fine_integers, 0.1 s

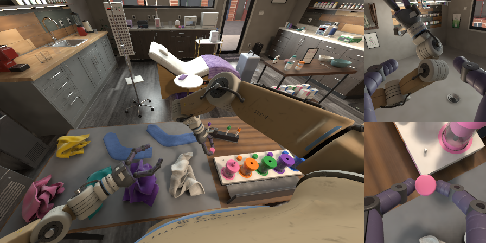R 339 -290 950, -40 -41 -82, -72 70 0, 21, tips 0 -19 146, 0 19 146. L 347 1 1082, 35 -94 0, 94 35 0, 70, tips 0 43 146, 0 -43 146. Base. Head -22 46. Camera 79 -9 1510, 65 -27 -71, -38 -93 1
33874,-28955,95025,10012,-23600,3080,2060,0,-1860,14555,0,1860,14563,34691,91,108231,9363,13572,-9406,6958,0,4340,14565,0,-4278,14637,0,0,0,-3849,8011

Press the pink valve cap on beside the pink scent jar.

34017,-28972,93595,10010,-23605,3104,529,0,-1269,14341,0,1060,14363,34698,84,108264,9349,13564,-9414,7015,0,4356,14565,0,-4336,14620,-10,-17,-1,-3841,8013
